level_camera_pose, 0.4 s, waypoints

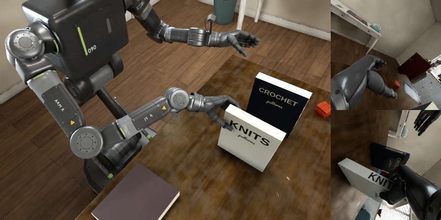R 195 716 549, 69 46 -56, 61 5 79, 27, tips 13 21 124, 17 64 125, 3 63 126, -13 61 122, -27 60 108. L 311 645 878, 76 24 -60, -61 0 -79, 91, tips 15 7 125, 21 -100 126, 4 -100 126, -13 -100 121, -28 -100 105. Camera 887, -4 76 65, 100 5 0
R549679387569546444561505579027t500500500i500500500m500500500r500500500l500500500 L578661470576524440439500421091t500500500i500500500m500500500r500500500l500500500

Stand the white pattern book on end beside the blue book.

R552679385569546444561505579013t501545481i503472488m501486494r501494498
